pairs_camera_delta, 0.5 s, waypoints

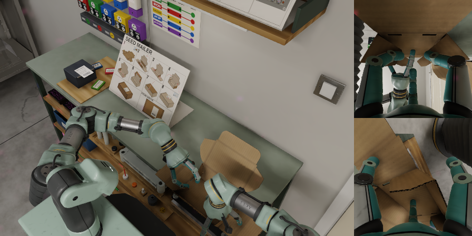R 145 366 1167, 7 63 77, -98 -12 18, 142, tips 0 -82 146, 71 41 146, -72 42 146. L 63 241 1227, 56 82 9, 35 -34 87, 46, tips 0 35 144, 26 -14 144, -23 -14 143. Base. Camera 1106, 0 -69 -72

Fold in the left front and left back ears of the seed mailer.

R: position x=+0 y=+7 z=+4 rotation rx=-1.5 ry=-0.7 rz=+0.7 grip=-8 thumb thumb_x=+0 thumb_y=+8 thumb_z=+3 index index_x=+0 index_y=+0 index_z=+0 middle middle_x=+9 middle_y=-7 middle_z=+5 | L: position x=+6 y=+13 z=+6 rotation rx=+1.3 ry=-1.0 rz=+0.7 grip=-46 thumb thumb_x=+0 thumb_y=-24 thumb_z=-4 index index_x=-22 index_y=+12 index_z=-6 middle middle_x=+22 middle_y=+13 middle_z=-6 | base forward=+0 left=+0 turn_left=+0.0
